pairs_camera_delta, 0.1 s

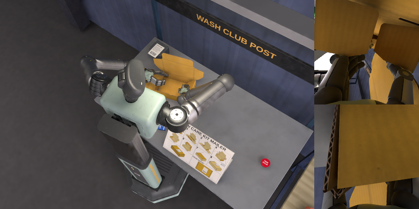R 232 -105 2052, 29 -32 90, -93 -33 18, 43, tips 0 -32 145, 23 70 147, 0 29 149, -23 22 147. L 47 -171 2067, 91 41 -5, 37 -76 53, 50, tips 0 57 146, 23 -8 147, 0 -11 146, -23 -11 147. Base. Camera 1864, -11 -44 -89

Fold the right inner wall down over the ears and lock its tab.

R: position x=+7 y=-3 z=+1 rotation rx=+2.4 ry=-5.1 rz=+2.2 grip=-14 thumb thumb_x=+0 thumb_y=+0 thumb_z=+0 index index_x=+0 index_y=+0 index_z=+0 middle middle_x=+0 middle_y=-5 middle_z=-1 ring ring_x=+0 ring_y=+1 ring_z=+0 | L: position x=+1 y=+3 z=+3 rotation rx=-0.8 ry=-0.2 rz=+0.0 grip=+2 thumb thumb_x=+0 thumb_y=+2 thumb_z=+0 index index_x=+0 index_y=+0 index_z=+0 middle middle_x=+0 middle_y=+0 middle_z=+0 ring ring_x=+0 ring_y=+0 ring_z=+0 | base forward=+0 left=+0 turn_left=+0.0
